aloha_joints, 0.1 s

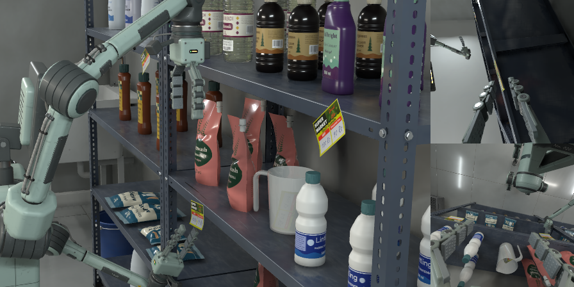R joints 168 25 -137 69 -29 115 -152, 431 -216 708, 0 0 -100, 0 100 0, 116. L joints 28 38 -54 62 -147 -90 -113, 584 229 269, 30 -45 84, 95 8 -30, 30. Torso joints 237. Camera -59 -1636 987, 35 91 -22, 93 -36 1
[0.490, 0.658, -0.934, 1.086, -2.571, -1.578, -1.976, 0.26, 2.928, 0.431, -2.398, 1.209, -0.514, 2.010, -2.649, 1.00, 0.237]

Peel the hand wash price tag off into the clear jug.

[0.502, 0.668, -0.938, 1.127, -2.560, -1.540, -1.988, 0.26, 2.927, 0.431, -2.398, 1.209, -0.514, 2.010, -2.649, 1.00, 0.237]
